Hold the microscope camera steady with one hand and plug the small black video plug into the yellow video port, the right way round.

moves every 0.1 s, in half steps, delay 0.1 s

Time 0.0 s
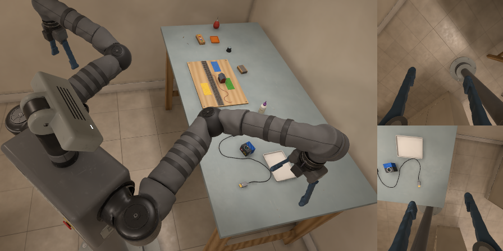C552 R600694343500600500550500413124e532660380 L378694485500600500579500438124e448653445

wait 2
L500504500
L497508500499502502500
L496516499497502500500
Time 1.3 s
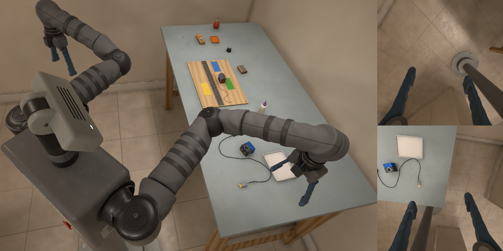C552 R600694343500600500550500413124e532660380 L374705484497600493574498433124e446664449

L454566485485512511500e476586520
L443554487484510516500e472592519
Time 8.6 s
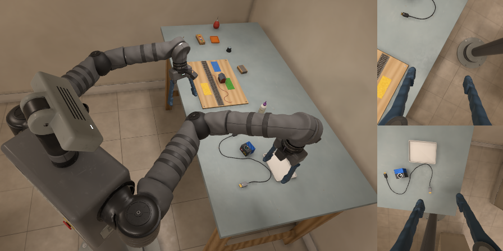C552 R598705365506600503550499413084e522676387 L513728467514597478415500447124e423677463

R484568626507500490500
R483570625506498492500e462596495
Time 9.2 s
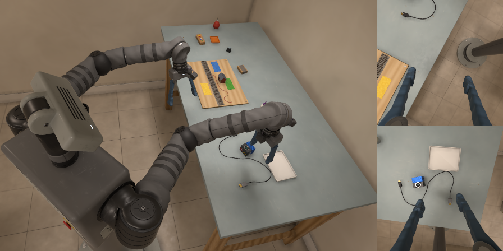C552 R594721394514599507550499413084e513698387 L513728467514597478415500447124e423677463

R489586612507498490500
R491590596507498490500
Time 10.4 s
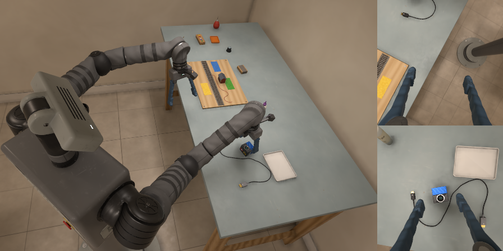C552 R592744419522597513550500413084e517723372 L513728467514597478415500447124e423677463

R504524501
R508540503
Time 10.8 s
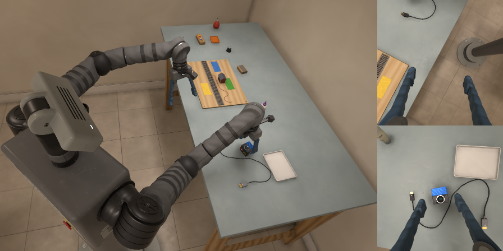C552 R593747420522597513550500413076e517724372 L513728467514597478415500447124e423677463

R510560507
R510556507
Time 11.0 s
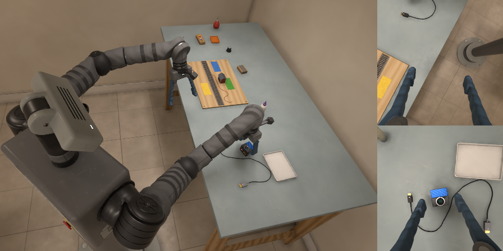C552 R593751420522597513550500413076e517725371 L513728467514597478415500447124e423677463

R510546507501500498500
R507536505
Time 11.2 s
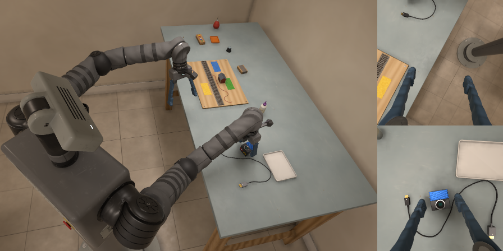C552 R594756420522597512550500413076e516726370 L513728467514597478415500447124e423677463

R505526503
hold
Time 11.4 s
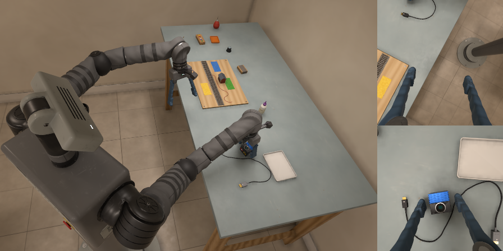C552 R595759421522597513550500413076e516727370 L513728467514597478415500447124e423677463

R502508501500500500460
R502502501500500500460
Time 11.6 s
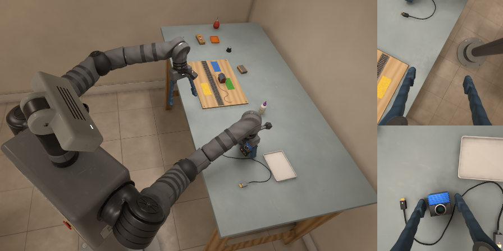C552 R595761421522597513550500413076e516727370 L513728467514597478415500447124e423677463

R500500500500500500460
hold
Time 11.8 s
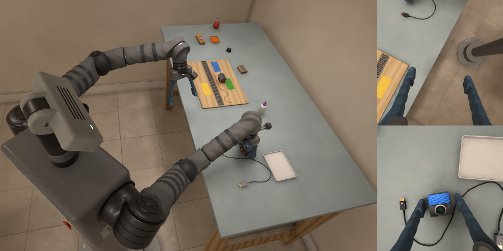C552 R595761421522597513550500413076e516727370 L513728467514597478415500447124e423677463

R500500500500500500460
R500500500500500500490
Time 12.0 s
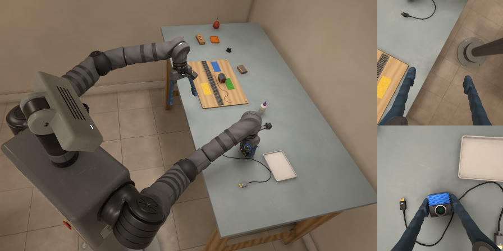C552 R595761421522597513550500413049e516727370 L513728467514597478415500447124e423677463

R499496502500498500490
R492486504500486500490e503502495
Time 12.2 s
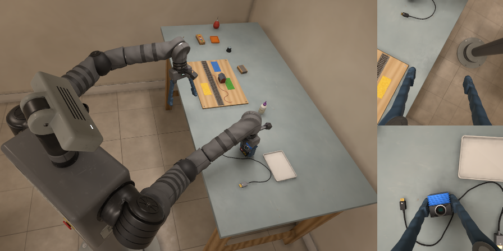C552 R595761421522597513550500413048e516727370 L513728467514597478415500447124e423677463

R479470512500472500500e502502497
R450460526500446500500e494506498
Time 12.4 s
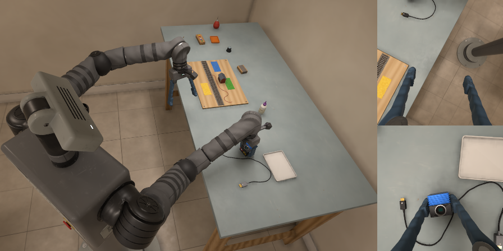C552 R595761421522597513551500414048e516727370 L513728467514597478415500447124e423677463

R419456541500424500500e484508501
R396462554500408500500e477510501
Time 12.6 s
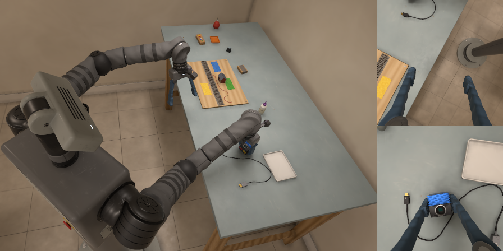C552 R591757423520597516564500423048e515728369 L513728467514597478415500447124e423677463

R384470560500402500500e477510501
R377480563499398502500e482510502
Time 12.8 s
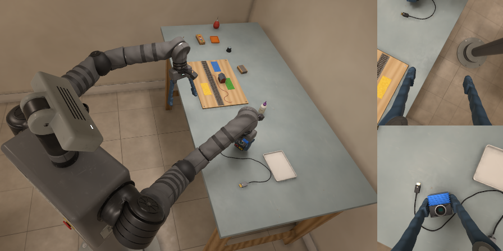C552 R585754426517596520577499436048e514729369 L513728467514597478415500447124e423677463

R374488563499398502500e486508500
R374496563500396503500e491506499
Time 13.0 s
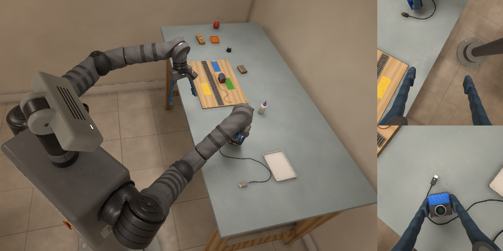C552 R576753431512597523591499459048e512730370 L513728467514597478415500447124e423677463

R374506560500396503500e493504500
R378514558500396503500e496500502
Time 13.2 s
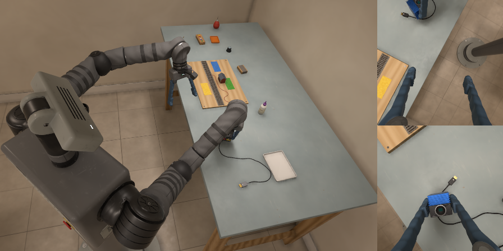C552 R567752436505597525599499485048e511730370 L513728467514597478415500447124e423677463

R386524554500400503500e495496504
R406532543500416503500e491498506
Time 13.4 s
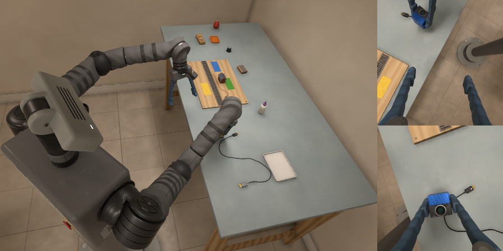C552 R557753441497597525599499513048e510730370 L513728467514597478415500447124e423677463

R427540534500436503500e490502503
R453540521502460501500e491506499
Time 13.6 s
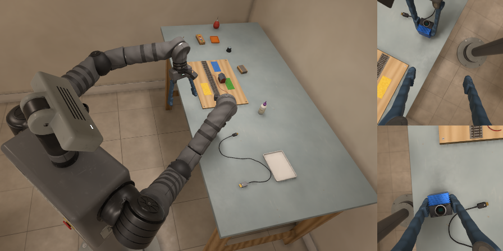C552 R549755445491597524593500537048e510730370 L513728467514597478415500447124e423677463

R475536511e495510494
R489524505
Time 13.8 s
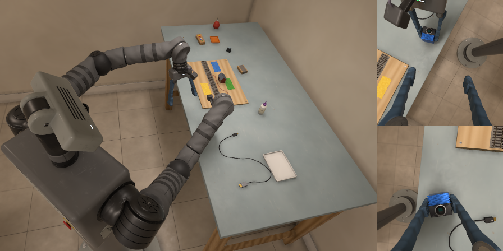C552 R544758447487597522587500550048e509730370 L513728467514597478415500447124e423677463

R496514502500498500528
hold
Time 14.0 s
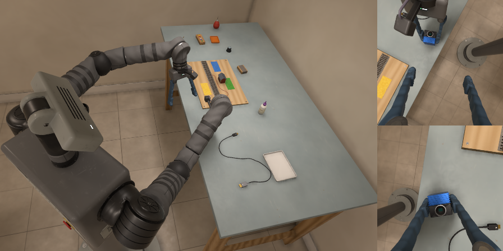C552 R543761447486597522585500553048e509731370 L513728467514597478415500447124e423677463

R500502500
hold
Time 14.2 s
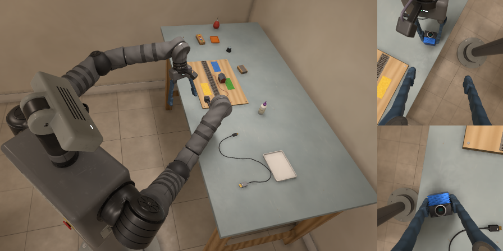C552 R543761447486597522585500553048e509731370 L513728467514597478415500447124e423677463

hold
hold
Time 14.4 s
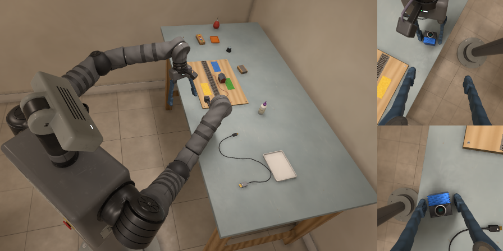C552 R543761447486597522585500553076e509731370 L513728467514597478415500447124e423677463

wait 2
R501490498 L500500500500500500460
R505478496
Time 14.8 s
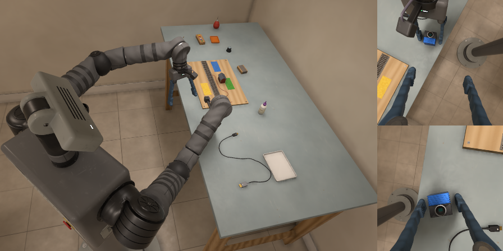C552 R543761447486597522585500553076e509731370 L513728467514597478415500447124e423677463

R510458493
R517442490500502500500
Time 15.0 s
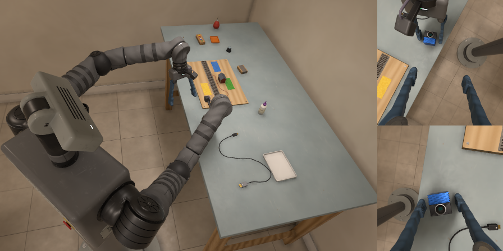C552 R543759447486597522585500553076e509731370 L513728467514597478415500447106e423677463

R525434489500512500500 L508502496
R534434490500526500460 L517506490
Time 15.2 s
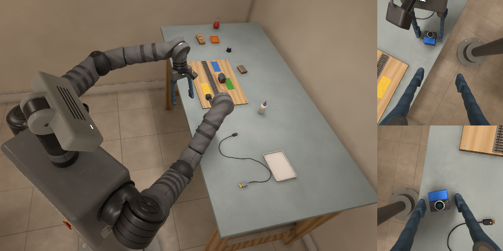C552 R544755446487597522585500552076e512730369 L513728467514597478415500447084e423677463

R546440494500548500460 L534512480
R558450494500568500460e510482510 L547516472
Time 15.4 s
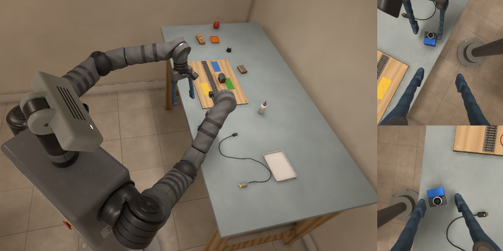C552 R547750445489597523589499546076e516729369 L514728466514597478415500447084e424677463

R567460496500582500500e492482519 L556520469
R574472496500588500474e480482525 L560522467
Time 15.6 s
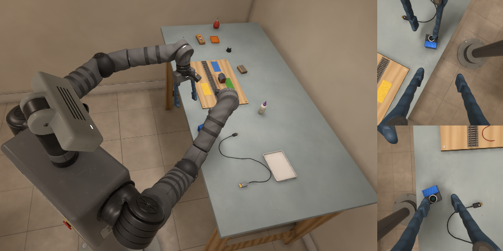C552 R552746445493597525596500529044e517727369 L518730464514597478415500447084e427677461

R578488497500590500500e472480529 L560524467
R579500495501590498500e470480528 L559526466
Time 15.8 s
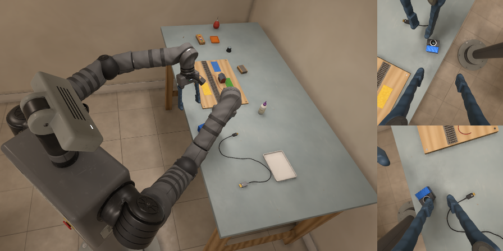C552 R559743445500597526600500499036e515725372 L524732461514597478415500447084e434678458

R579510495500590497500e474482526 L559528466
R578520494500592497500e483484520 L559532466
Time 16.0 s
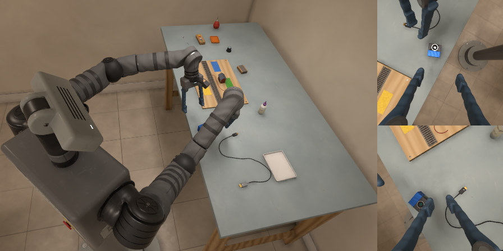C552 R564743444504597526598500481032e514724373 L527733459514597478415500447084e436679456

R575530494500592497500e500488507 L558534467
R571538494500592497500e507490505 L555538468
